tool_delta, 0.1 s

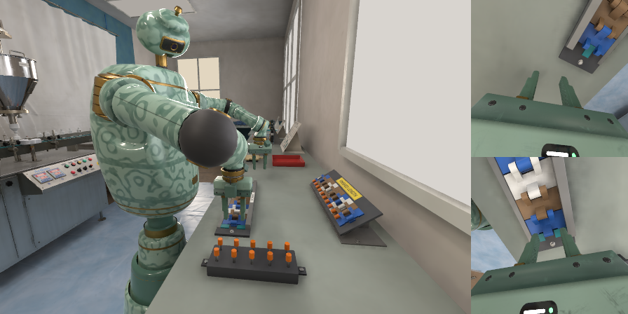R -8 322 627, 2 100 1, 98 -2 -21, 42. L 117 287 1075, -1 100 1, -100 0 -8, 42. Base. Camera 365, 0 21 98, 100 2 0

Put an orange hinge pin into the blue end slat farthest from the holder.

R474514472491495530500 L500500500 B500500500
